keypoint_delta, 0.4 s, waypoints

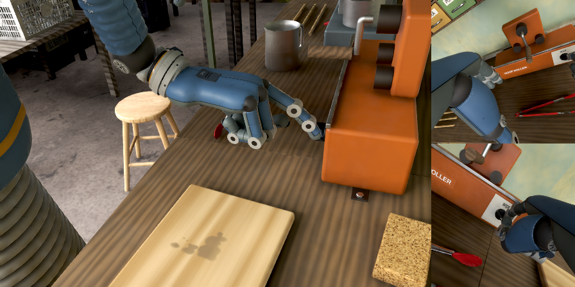R 55 433 589, 36 92 -14, 85 -39 -35, 0, tips 56 124 151, 49 179 191, 9 64 103, -18 60 95. L -10 194 874, 0 100 0, -100 0 2, 154, tips 26 17 196, 37 -167 198, 7 -168 200, -22 -169 194. Camera 461, -5 57 82, 100 9 0

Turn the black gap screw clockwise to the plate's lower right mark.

R501499500494502500494502500t499501500i502488505m500500500r500500500 L500500499500500501500500501
